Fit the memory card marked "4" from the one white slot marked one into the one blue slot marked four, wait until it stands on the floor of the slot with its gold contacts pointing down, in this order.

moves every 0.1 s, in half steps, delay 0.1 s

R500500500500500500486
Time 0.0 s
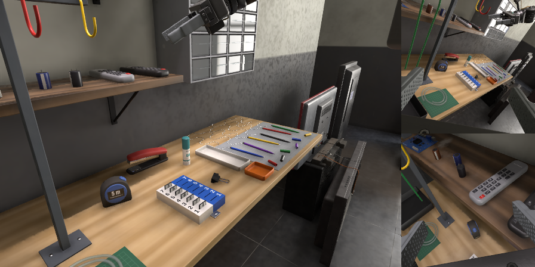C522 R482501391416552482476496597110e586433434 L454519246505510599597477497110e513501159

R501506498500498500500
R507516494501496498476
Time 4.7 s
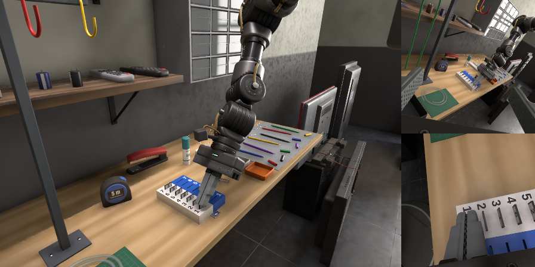C522 R500590363460579453424500565001e541485432 L454519246505510599597477497110e513501159

R500472500
R500464502502500500500
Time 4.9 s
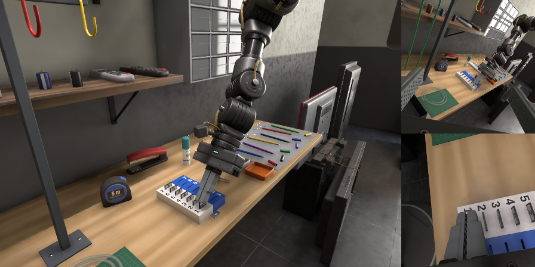C522 R500587364460579453424500565001e542483433 L454519246505510599597477497110e513501159

R500462508
R493468529505500497500
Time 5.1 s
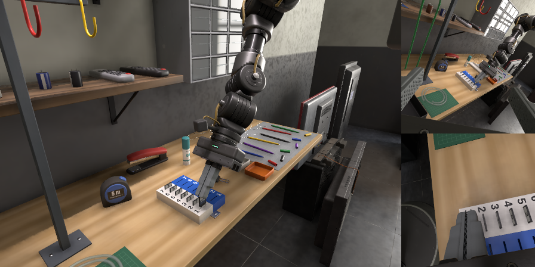C522 R499583364460579454424500565001e544480434 L454519246505510599597477497110e513501159

R487480547509500494500
R480490562508500492500
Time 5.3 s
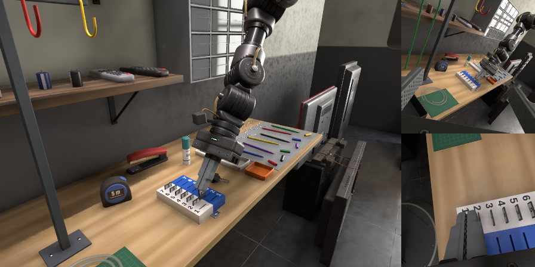C522 R498581368462581456424499565001e545476435 L454519246505510599597477497110e513501159

R479500567508500492500
R483512556509500494500
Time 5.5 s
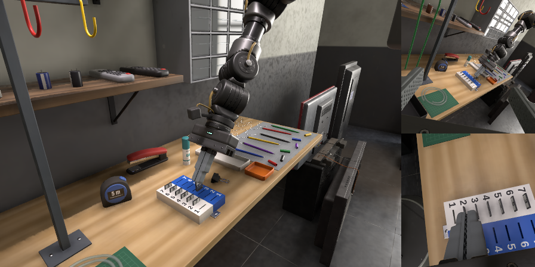C522 R496581375464583458424500565001e546474436 L454519246505510599597477497110e513501159

R487520540507500494500
R495522522
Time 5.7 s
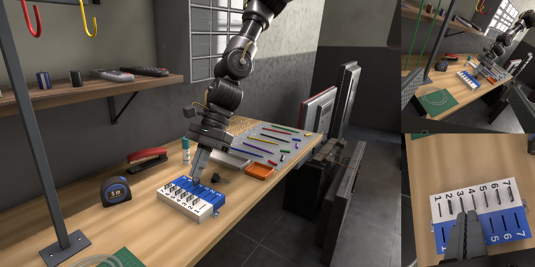C522 R495583380466585460424500565001e546474436 L454519246505510599597477497110e513501159

R498518509
hold
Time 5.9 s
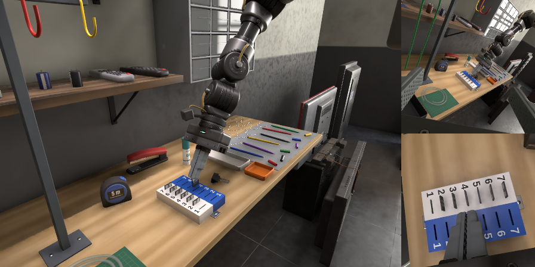C522 R495585381467586461424500565001e545475436 L454519246505510599597477497110e513501159

R500504500
hold
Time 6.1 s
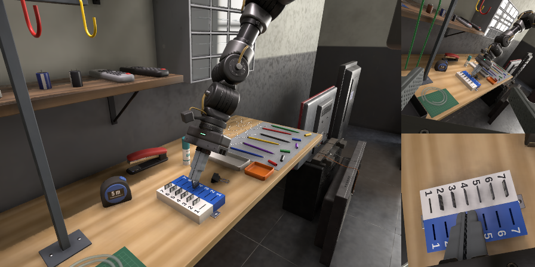C522 R495585381466586461424500565001e545475436 L454519246505510599597477497110e513501159

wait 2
R500502498
R500504498
R500506500
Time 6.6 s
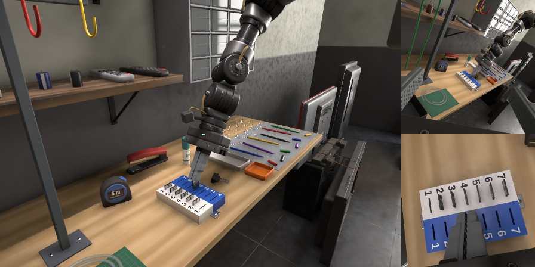C522 R495585381466586461424500565001e545476435 L454519246505510599597477497110e513501159

hold
hold
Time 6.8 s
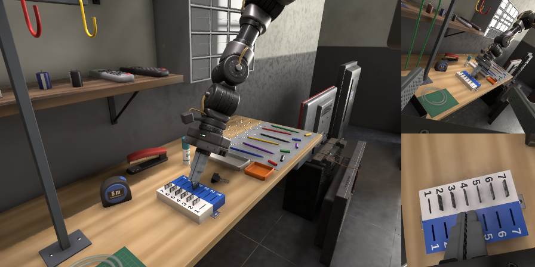C522 R495586381466586461424500565001e544476435 L454519246505510599597477497110e513501159

hold
R500502500
hold
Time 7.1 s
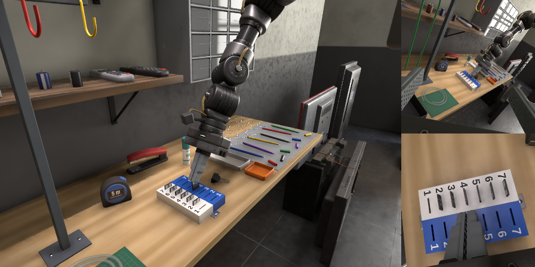C522 R495586381466586461424500565001e544476435 L454519246505510599597477497110e513501159

hold
R498500499500500502500
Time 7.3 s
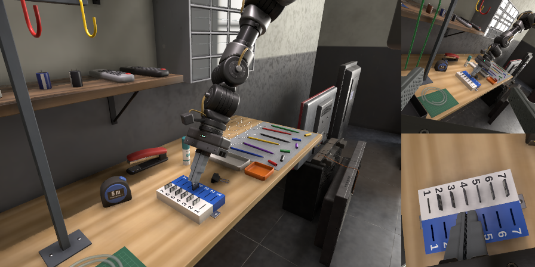C522 R495586381466586461424500565001e544476435 L454519246505510599597477497110e513501159

R500502498497500503500
R502506500493500506500
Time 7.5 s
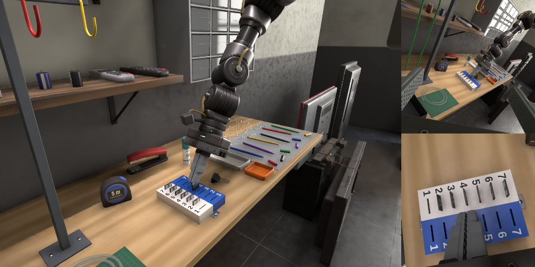C522 R494586380466585460424500565001e544476435 L454519246505510599597477497110e513501159

R503508503490500509500
R503508503488500509500
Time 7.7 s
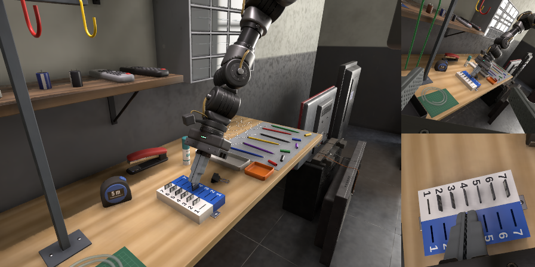C522 R495587381463583457424500565001e545477435 L454519246505510599597477497110e513501159

R502510501490500509500
R500510502493500506500
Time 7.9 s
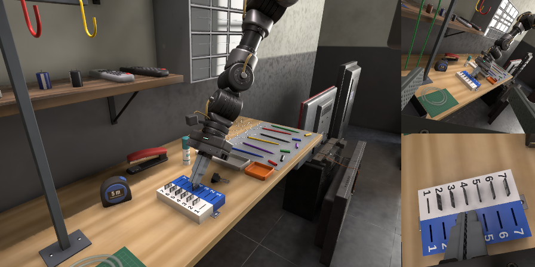C522 R495588381461580454424500565001e545478435 L454519246505510599597477497110e513501159

R500510500
R500510500
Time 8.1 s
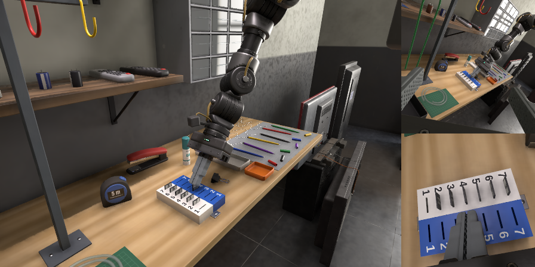C522 R495589381460579453424500565001e545479435 L454519246505510599597477497110e513501159

R500510500
R500510500
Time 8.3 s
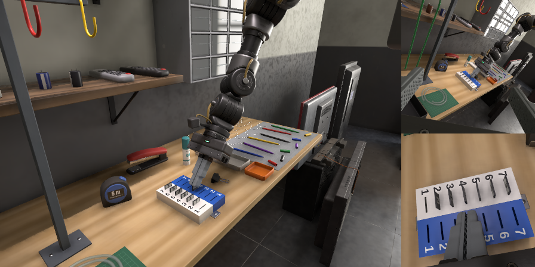C522 R495590381460579453424500565001e545480435 L454519246505510599597477497110e513501159

R500508500
hold
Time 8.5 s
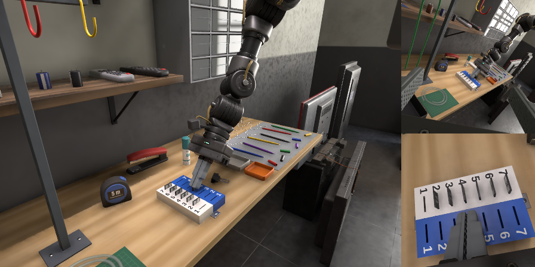C522 R495591381460579453424500565001e544480434 L454519246505510599597477497110e513501159

hold
R500500500
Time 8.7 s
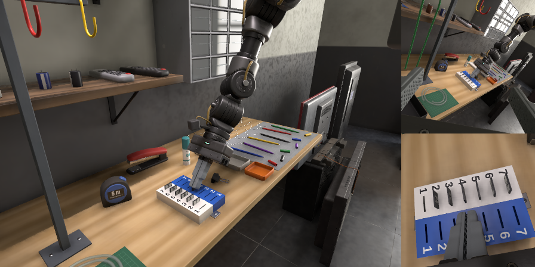C522 R495591381460579453424500565001e544480434 L454519246505510599597477497110e513501159

hold
hold
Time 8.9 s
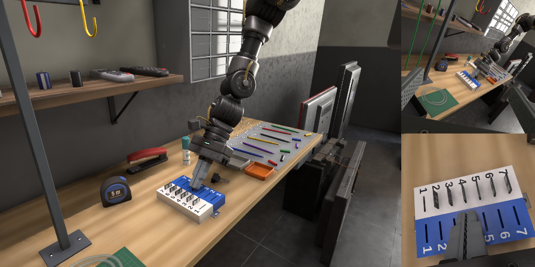C522 R495591381460579453424500565001e544480434 L454519246505510599597477497110e513501159

hold
R500500500500500500514
R500500500500500500509
hold
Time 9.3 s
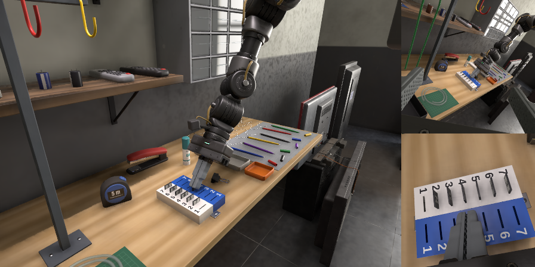C522 R495591381460579453424500565001e544480434 L454519246505510599597477497110e513501159

hold
R500498500
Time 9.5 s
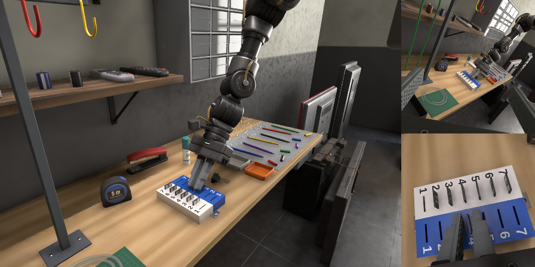C522 R495591381460579453424500565010e544480434 L454519246505510599597477497110e513501159

R503492503
R508482508
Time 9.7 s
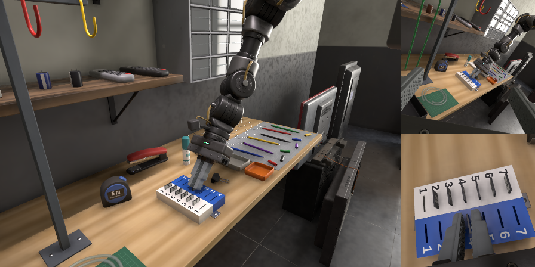C522 R495591381460579453424500565010e545480435 L454519246505510599597477497110e513501159

R514468517
R520452524500500500540
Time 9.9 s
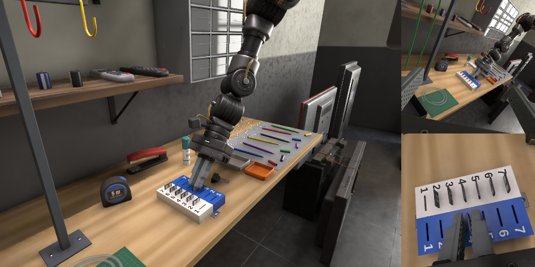C522 R496589382460579453424500565010e547477436 L454519246505510599597477497110e513501159

R526438531500500500540
R528434532500500500540
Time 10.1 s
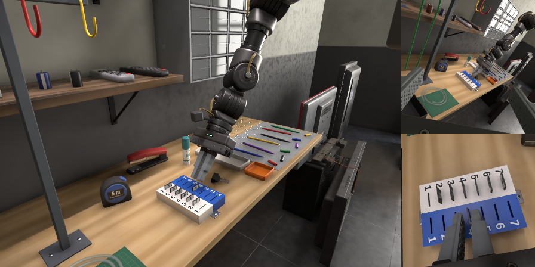C522 R498584385460579453424500565010e551471437 L454519246505510599597477497110e513501159

R528436530500500500540
R523448525500500500540
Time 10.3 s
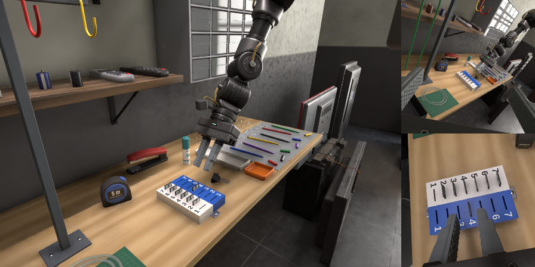C522 R501577388460579454424500565038e556465439 L454519246505510599597477497110e513501159

R514464517500500500540
R507478511500500500540
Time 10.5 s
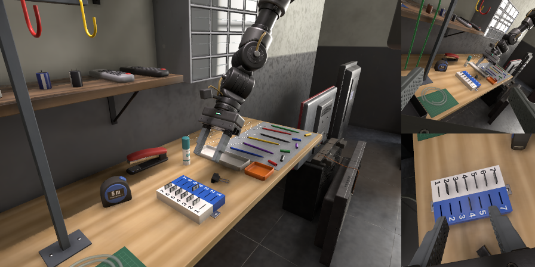C522 R504572391460579454424500565067e559461439 L454519246505510599597477497110e513501159

R503490505498500500536
hold
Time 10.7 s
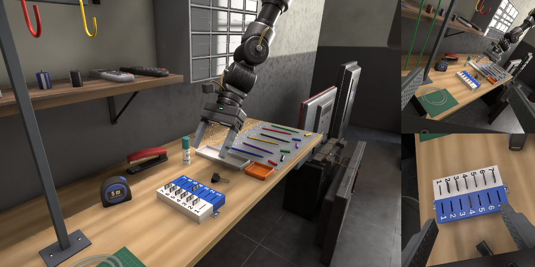C522 R504570392460579454424500565096e560460439 L454519246505510599597477497110e513501159

hold
hold
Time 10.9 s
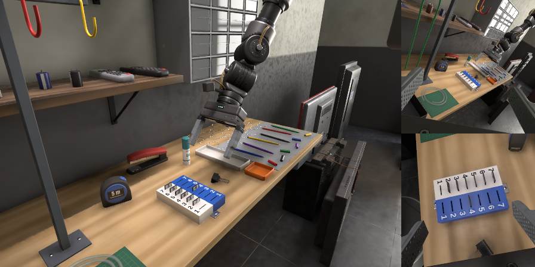C522 R504570392459579453424500565110e560460439 L454519246505510599597477497110e513501159

hold
hold
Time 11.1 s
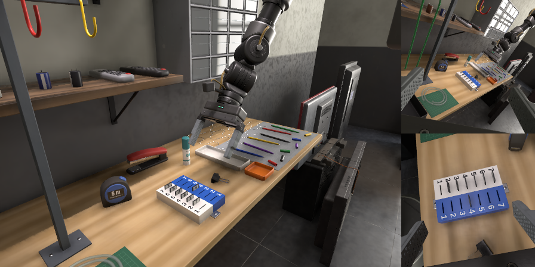C522 R504570392459579453424500565110e560460439 L454519246505510599597477497110e513501159

hold
hold
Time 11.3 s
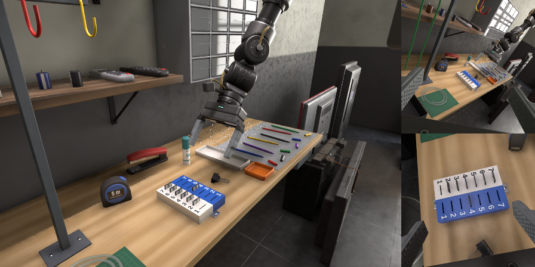C522 R504570392459579453424500565110e560460439 L454519246505510599597477497110e513501159

hold
hold
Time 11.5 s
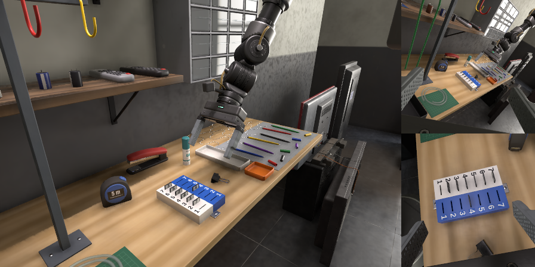C522 R504570392459579453424500565110e560460439 L454519246505510599597477497110e513501159

hold
hold
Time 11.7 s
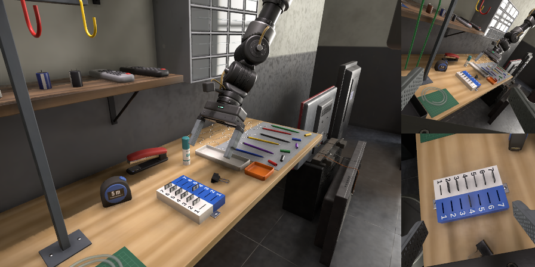C522 R504570392459579453424500565110e560460439 L454519246505510599597477497110e513501159

hold
hold
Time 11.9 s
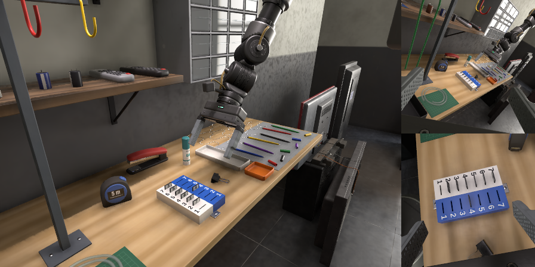C522 R504570392459579453424500565110e560460439 L454519246505510599597477497110e513501159

hold
hold
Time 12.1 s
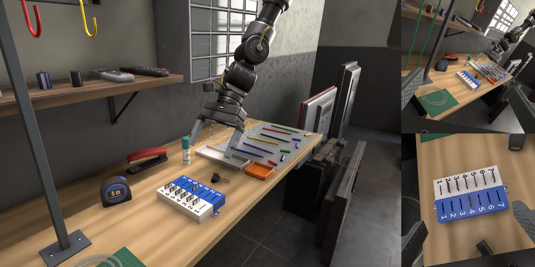C522 R504570392459579453424500565110e560460439 L454519246505510599597477497110e513501159

hold
hold
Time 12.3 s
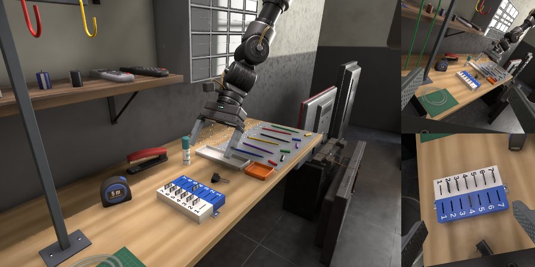C522 R504570392459579453424500565110e560460439 L454519246505510599597477497110e513501159

done
